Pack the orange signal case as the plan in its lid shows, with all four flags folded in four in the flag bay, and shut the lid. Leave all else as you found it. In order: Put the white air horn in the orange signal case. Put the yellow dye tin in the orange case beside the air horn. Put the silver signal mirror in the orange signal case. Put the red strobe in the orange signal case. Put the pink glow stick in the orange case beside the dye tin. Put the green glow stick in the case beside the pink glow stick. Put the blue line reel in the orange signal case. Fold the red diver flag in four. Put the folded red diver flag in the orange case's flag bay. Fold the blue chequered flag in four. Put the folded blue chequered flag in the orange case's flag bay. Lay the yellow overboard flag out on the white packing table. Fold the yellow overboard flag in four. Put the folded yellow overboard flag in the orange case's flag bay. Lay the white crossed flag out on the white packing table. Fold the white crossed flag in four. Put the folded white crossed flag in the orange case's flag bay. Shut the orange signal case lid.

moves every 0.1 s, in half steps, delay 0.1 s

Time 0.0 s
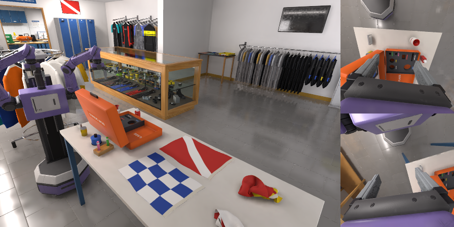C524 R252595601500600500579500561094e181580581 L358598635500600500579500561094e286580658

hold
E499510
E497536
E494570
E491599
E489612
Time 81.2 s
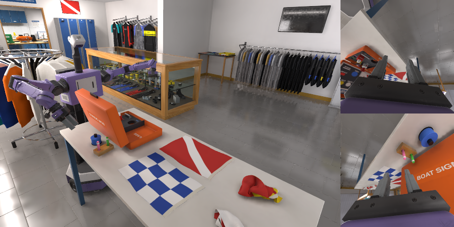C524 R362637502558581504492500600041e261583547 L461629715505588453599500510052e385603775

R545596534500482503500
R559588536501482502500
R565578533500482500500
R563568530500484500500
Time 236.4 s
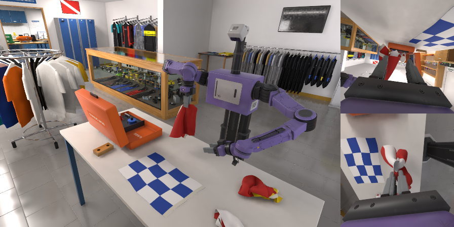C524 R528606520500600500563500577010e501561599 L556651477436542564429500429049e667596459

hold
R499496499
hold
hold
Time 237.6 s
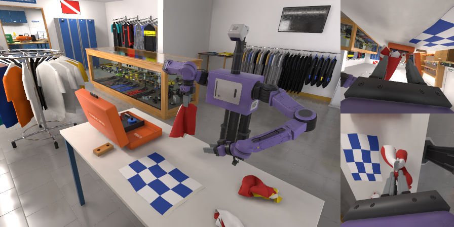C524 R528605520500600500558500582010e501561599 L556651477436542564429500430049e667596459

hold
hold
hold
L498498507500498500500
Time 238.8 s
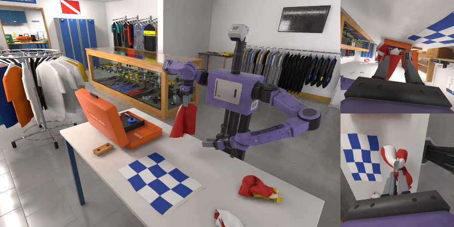C524 R528605520500600500558500582010e501561599 L554648488426540554441499420042e672595460

L489480566504474504496
L489480566503472506500
L489480566503472506500
L490480562503474506500
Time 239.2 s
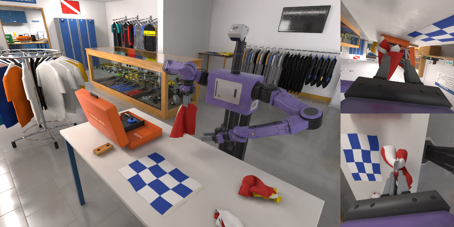C524 R528605520500600500558500582010e501561599 L552645498418537544453500412038e674594461

L490482554501478504500
L493486539503484503500
L495490530501488501497
hold
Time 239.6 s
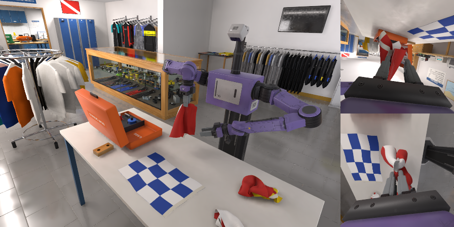C524 R528605520500600500558500582010e501561599 L551643506413535535463500407037e672591460

hold
hold
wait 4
L496502501
L490504504
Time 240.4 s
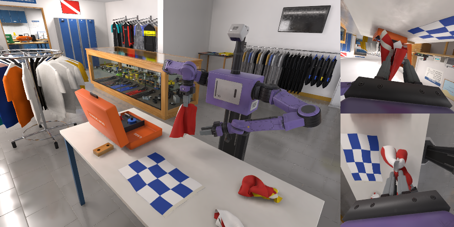C524 R528605520500600500558500582010e501561599 L551642508412534533465500406035e670590460

L481508509
L473510512
L464514515
L457516516
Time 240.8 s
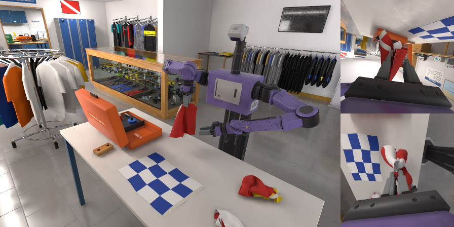C524 R528605520500600500558500582010e501561599 L549643509412534533465500406035e667591459

L453518520
L451518519
L454518519
L460516516
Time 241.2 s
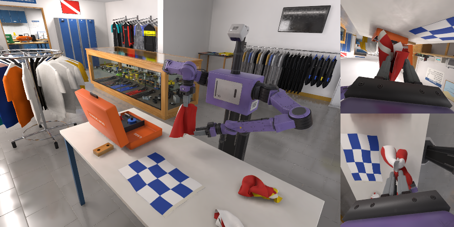C524 R528605520500600500558500582010e501561599 L542646512412534533465500406035e658593458

L470512512
L479508509
hold
hold
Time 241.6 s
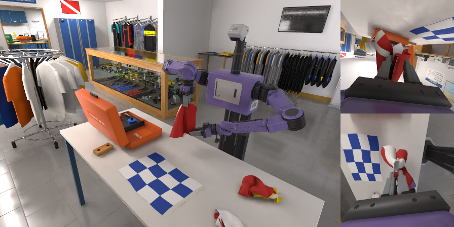C524 R527605520500600500558500582010e501561599 L536648514412534533465500406035e652595458

hold
L500500500500500500482
hold
hold
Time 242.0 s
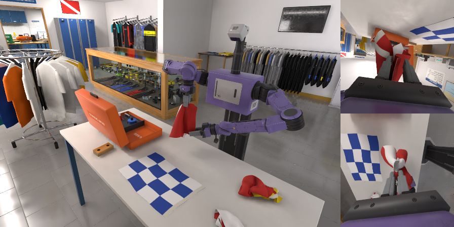C524 R528605520500600500558500582010e501561599 L536648514412534533465500406019e651595458

hold
L500500500500500500491
L500500500500500500482
hold
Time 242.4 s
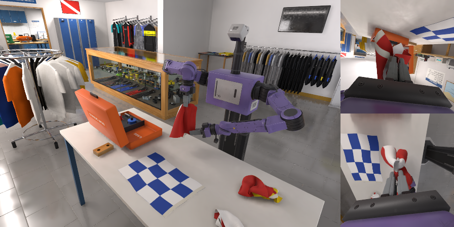C524 R527605520500600500558500582010e501561599 L536648514412534533465500406007e651595458

hold
hold
hold
hold
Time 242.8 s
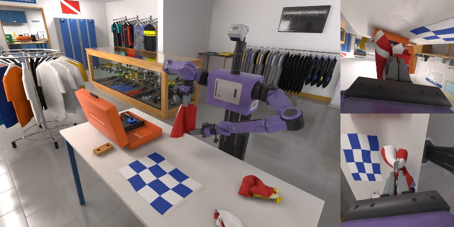C524 R528605520500600500558500582010e501561599 L536648514412534533465500406006e651595458

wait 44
R501500501 L503498500499500499500
R501502504 L506498497499502496500
R503504506 L514494495496506490500
R503508509500502500500 L520492492495508483500
R504510510e494510506 L527490488492510477500
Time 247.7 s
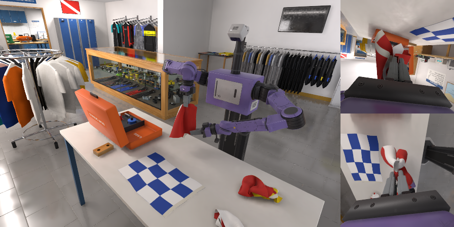C524 R528606520500600500558500582010e500561599 L537648514413537534464500407006e651593458

R505512511500504500500 L531488484491512473500
R507512513 L534486481491514470500
R507514513500504500500 L536484480489514469500
R507512513500504500500 L537482481489514469500
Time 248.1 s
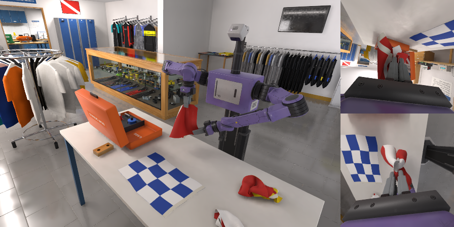C524 R529608522500600500559500581010e500563600 L541646511421550537458501409006e649577458

R510514513500504500500 L537480481487514469500
R510514513500504500500 L537478484485516470500
R511514514500504500500 L537474484482516473500
R512514516500504500500 L536472485484518474500
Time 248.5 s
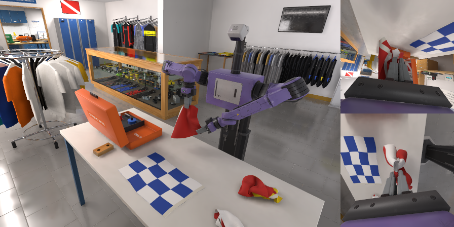C524 R530610524500600500561500579010e499563602 L547643508433564539451502413006e646558463

R514514514500506500500 L536470485482518476500
R514514514 L537470487482518476500
R514514514500506500500 L537468487482518476500
R514514514 L536468488482516476500
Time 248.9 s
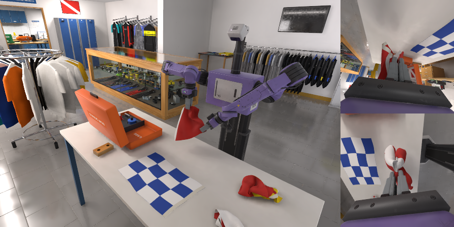C524 R532612526500600500563500578010e499564603 L553638506446575538443500418006e645544471

R514516514 L534466489482516476500
R514516514500502500500 L531462492482514478500e496436568
R514516514 L531460495483512480500
R514514514 L528456498483512480500
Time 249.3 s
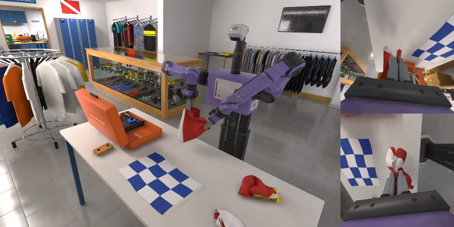C524 R534615528500600500564500577010e498564604 L558633504458584534437500423006e644533481

R514514514e496512504 L528456501485510481500
R514514514 L527454502485510481500
R514516514 L527454502485510481500
R512514513 L524458502485510484500
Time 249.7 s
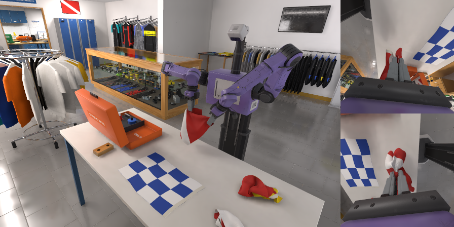C524 R536617531500600500564500576010e498565605 L562626504469591528433500426006e645525491

R511512512 L521462502486508486500
R508510509 L517472500490506490500
L511478500495504491500
R504504502
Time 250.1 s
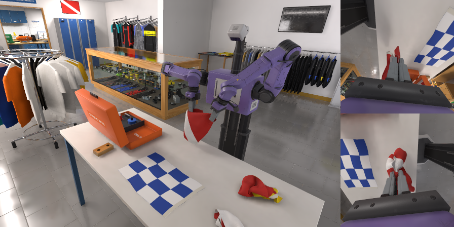C524 R538619532500600500564500577010e497566606 L565620504476594523430499429006e647521498

R503502500 L503494500
L501498499499500499500
hold
hold
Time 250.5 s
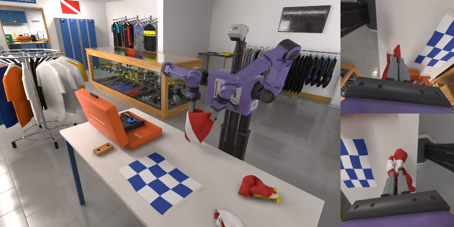C524 R538619532500600500564500576010e497567606 L566619504478595522429500430006e647520499

hold
hold
hold
hold
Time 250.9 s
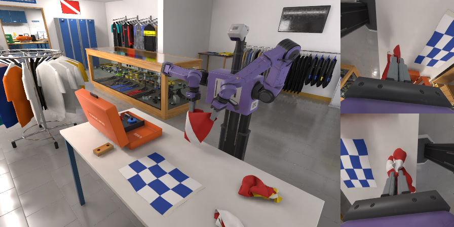C524 R538619532500600500564500576010e497566606 L566619504478595522429500430006e647520500

hold
hold
hold
hold
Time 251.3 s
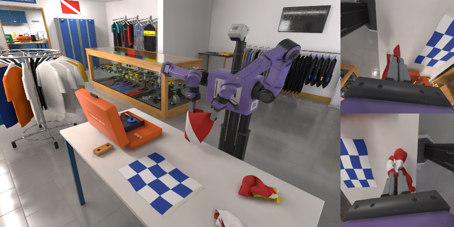C524 R538619532500600500564500576010e497566606 L566619504478595522429500430006e647520500

hold
hold
hold
hold
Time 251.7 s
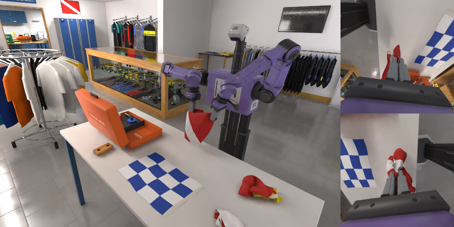C524 R538619532500600500564500576010e497566606 L566619504478595522429500430006e647520500

hold
hold
hold
hold
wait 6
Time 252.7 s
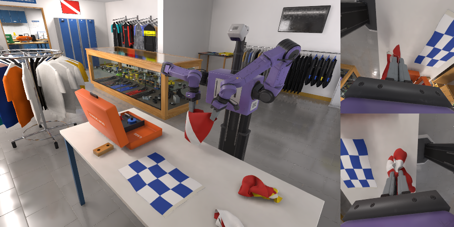C524 R538619532500600500564500576010e497566606 L566619504478595522429500430006e647520500

hold
hold
hold
hold
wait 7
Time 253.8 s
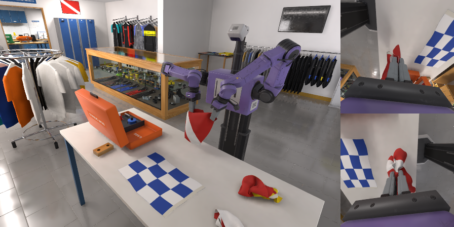C524 R538619532500600500564500576010e497566606 L566619504478595522429500430006e647520500

hold
hold
hold
hold
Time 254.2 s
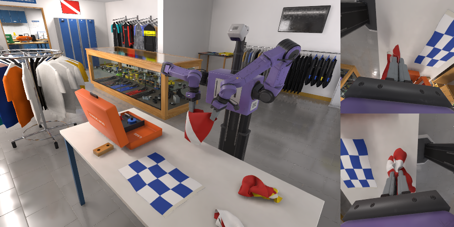C524 R538619532500600500564500576010e497567606 L566619504478595522429500430006e647520500

hold
hold
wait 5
R503500503 L504500504
R507502507 L507502507
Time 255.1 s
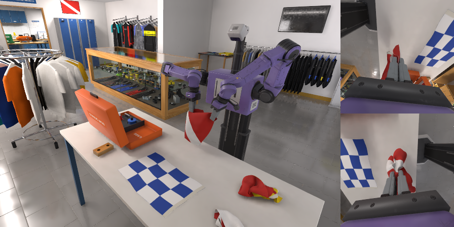C524 R538619532500600500564500576010e497566606 L566619504478595522429500430006e647520500

R512504513 L512504513
R519506520 L519506520
R525506526 L525508526
R529508530 L529510530
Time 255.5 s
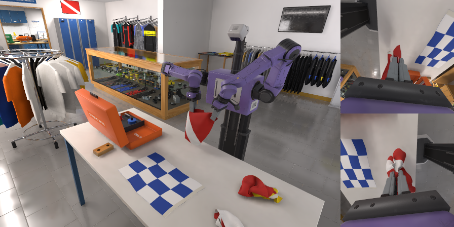C524 R540620534500600500564500576010e497566606 L567620506478595522429500430006e648519500

R528512529 L528514529
R522518523e496510507 L524518525
R514528512e496518498 L514526512
R503536500e494524494 L503534500
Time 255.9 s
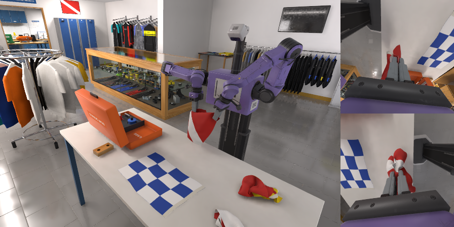C524 R544621538500600500564500577010e497566608 L572622510478595522429500429006e650518502

R492546486e495528489 L492544486
R482552476e495534486 L482552476
R474558467 L474558467497500500500
R470560463 L468562461
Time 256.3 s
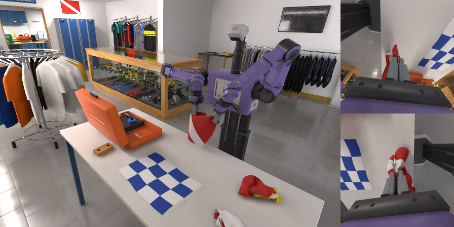C524 R544628537500600500564500576010e496570607 L571628509478595522429500430006e646520500

R466562458 L466562458494500500500
R464564457 L464564457
R463564455e499544479 L464564454494500500500
R463566455e500546477 L464566454494500500500
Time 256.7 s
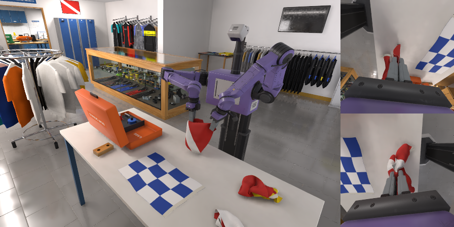C524 R539637531500600500564500576010e496576603 L566637503479596520429499430006e636524495

R461566454e502548476 L463564453494498500500
R463566453 L464564454494498500500
R464566454 L464564454494498500500
R464564454 L464566454493500498500
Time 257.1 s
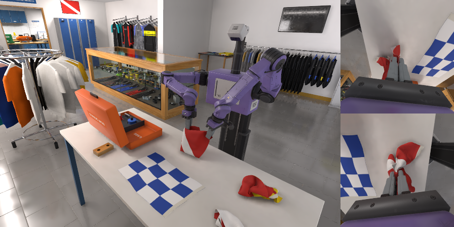C524 R533647524500600500564499577010e496583599 L560647496479596518429498429006e626530491

R464564454 L464566454
R464564454e510540473 L463564455494500500500
R461564454e513546471 L463564455494498500500
R461566454 L463564453494498500500
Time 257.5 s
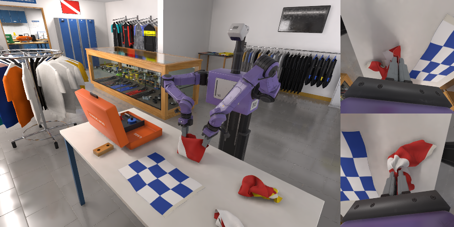C524 R527657517500600500564499576010e498588594 L555657489480597515429496430006e618539487

R461564454 L463564453
R464564454 L464564454496500498500
R464564454 L464564454494500500500
R464564454 L464564454493500498500
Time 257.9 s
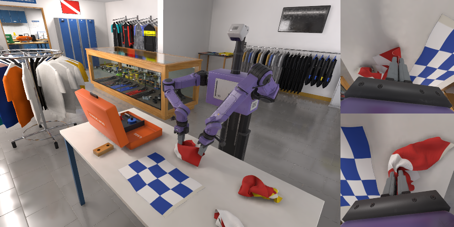C524 R521667510500600501564499577010e500595589 L549667482480597513430495429006e611548484

R466558458e525538465 L466560458
R470552463 L470552463
R475540471 L478540471497500500500
R483528480 L485528478497500500500
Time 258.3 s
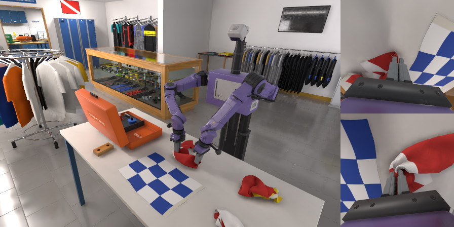C524 R515677503500600501564499577010e504600584 L543677475481598510429494429006e606559483

R492516489 L492516489
hold
hold
hold
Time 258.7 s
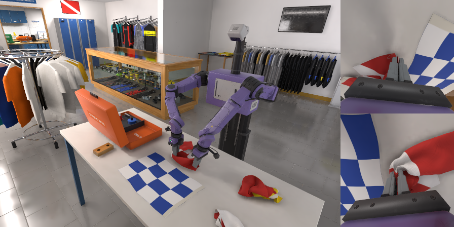C524 R513681501500600500564500577010e506603581 L541681473481598509429493430006e604563482

hold
hold
L500500500
R500500500
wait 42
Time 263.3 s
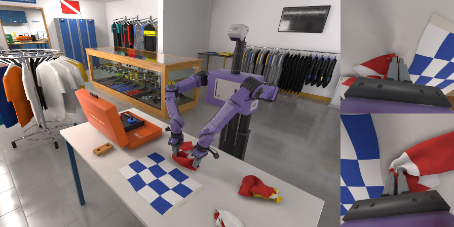C524 R513681501500600500564500577010e506603581 L541681473481598509429493430006e604563482

R500500500500500500504
hold
R500500500500500500510
R500500500500500500509
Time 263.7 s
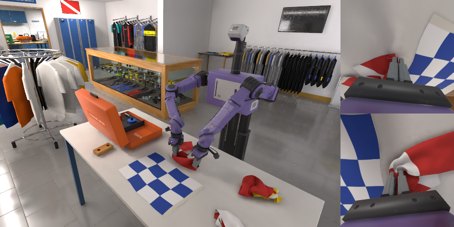C524 R513681501500600500564500577011e506603581 L541681473481598509429493430006e604563482

hold
hold
R500500500500500500519
R500498500
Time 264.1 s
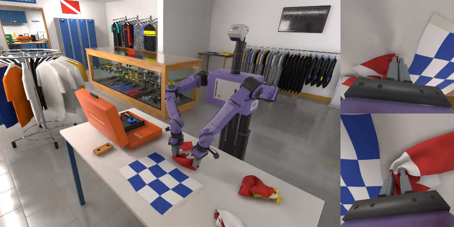C524 R513681501500600500564500577020e506603581 L541681473481598509429493430006e604563482

R501496501500500500512 L501500499
R503488503 L503498497
R504480504500500500503 L504498496
R508468506500502500500 L506496494500498500500
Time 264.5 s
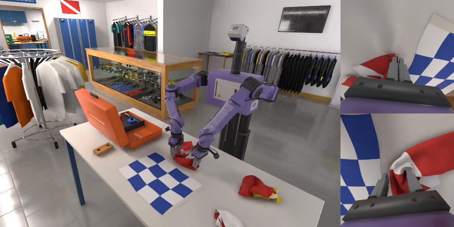C524 R513680501500600500564500577049e506602581 L541681473481598509429493429006e604563482

R511458509500504500500 L509496492
R517454512500510500500e488478511 L513496488503494500500
R524456513500516500500e488480514 L516498482506492497500
R536468515500526500500 L522498476510486496500
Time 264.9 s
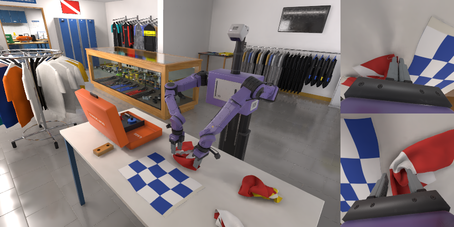C524 R515675502500600500566500575052e504599583 L542680471481598509430493429006e605563481

R543478517500534500500 L523498472514480495500
R552488517500542500500 L526498467519474493500
R556492518501546499500 L526498464520472492500
R559496518501550499500e500490497 L526498464520472492500
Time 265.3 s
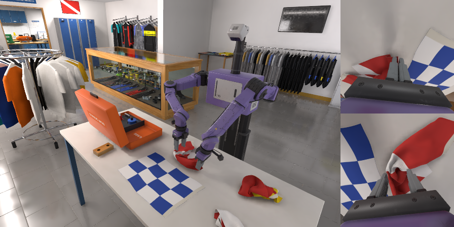C524 R521671504500600499577501564052e503596584 L545680467483597514437500422006e608564478

R559496518501550499500 L526498464520470492500
R558498517500550500500 L528498462521470491500
R555500514500548500500 L529498461520470489500
R552506511500546500500 L532500458523470486500
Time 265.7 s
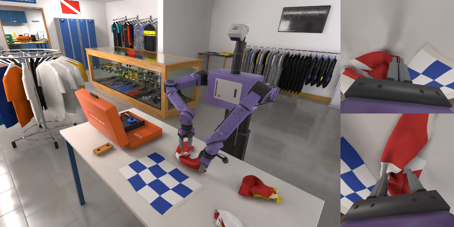C524 R530670507500600500591500542052e503594584 L549680462484596522450511414006e612567474

R549510505501542499500 L533502457523470484500
R542516501501540499500e512504480 L535504456525470479500
R540520495500538500500e515510478 L536504454525470476500
R538522494500536500500 L536504454526470475500
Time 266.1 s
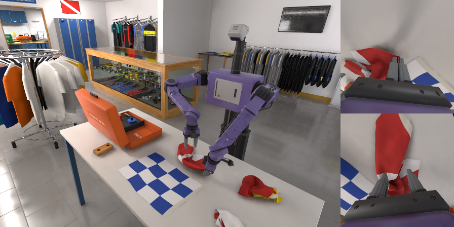C524 R537671508500600500598500519052e504592581 L554680455488594531466526409006e615572470

R538524494500536500500 L538504453526470475500
R536522494500534500500 L535504456525472476500
R533520494500530500500 L533504460523474478500
R526516495500524500500 L526502469517480483500
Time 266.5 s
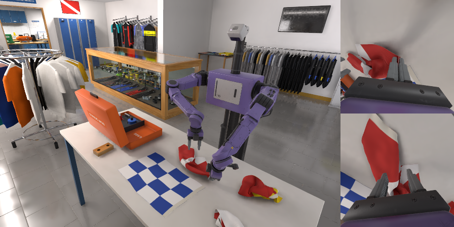C524 R543675507500600500600500499052e506594578 L560680448494590542485541410006e615582469

R518512496500518500500 L520502478513484488500
hold
L506500494
L501498499501498499500
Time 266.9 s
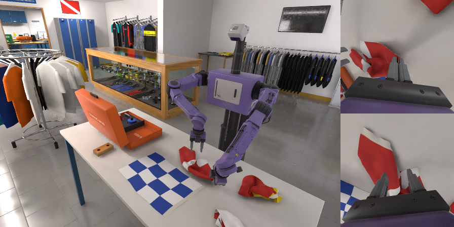C524 R547677506500600500599500488052e508594575 L563681443497587549498549413006e615591469

hold
hold
L500500500
hold
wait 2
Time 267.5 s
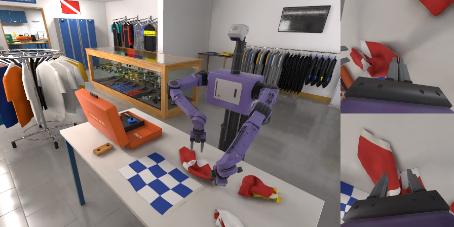C524 R547677506500600500599500487052e508594575 L563681443497587550499550413006e615592469

hold
hold
hold
hold
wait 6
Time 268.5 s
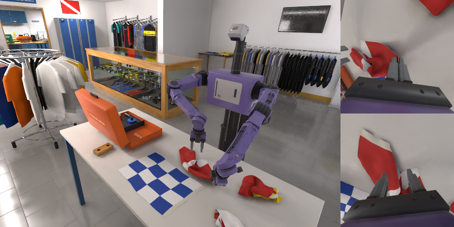C524 R547677506500600500599500487052e508594575 L563681443497587550499550413006e615592469

hold
hold
hold
hold
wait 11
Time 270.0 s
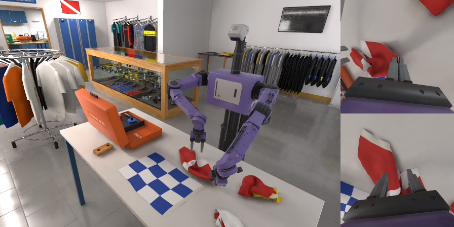C524 R547677506500600500599500487052e508594575 L563681443497587550499550413006e615592469

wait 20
R504502496
R510506493500498500500
R519510485500496500500e513516488
R526516478500492500497
